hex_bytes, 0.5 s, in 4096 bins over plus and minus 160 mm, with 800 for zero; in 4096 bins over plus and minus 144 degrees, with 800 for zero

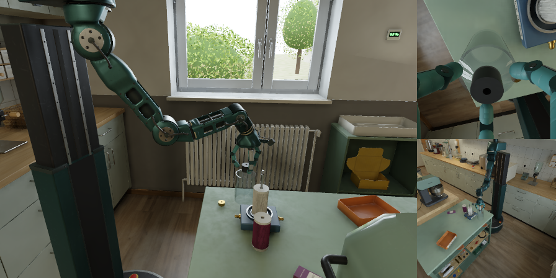R 159 475 943, 0 100 1, -81 0 -59, 62, tips 0 -40 152, 34 20 152, -34 19 152. Base. Camera 640, 0 35 94, 100 0 0

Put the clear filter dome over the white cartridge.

7FB80581B7FD7FF800A8C80085B8007AD7CB8008597D6801800800800
